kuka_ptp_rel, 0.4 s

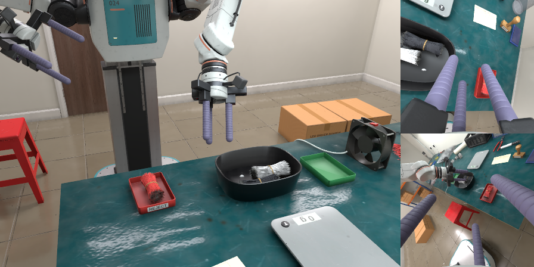R joints 157 70 17 116 -8 -29 110, 623 -236 318, 52 75 -41, 85 -51 14, 116. L joints 122 13 32 84 97 23 93, 809 77 150, 57 -20 -79, 39 -78 48, 53. Torso joints 684. Camera 1451 -186 502, -85 30 -44, 33 94 0

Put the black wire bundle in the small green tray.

R: PTP_REL {A1 0.04, A2 0.07, A3 -0.04, A4 -0.02, A5 -0.01, A6 -0.07, A7 -0.01}
L: PTP_REL {A1 -8.43, A2 12.18, A3 14.35, A4 -4.38, A5 0.42, A6 13.38, A7 -34.88}
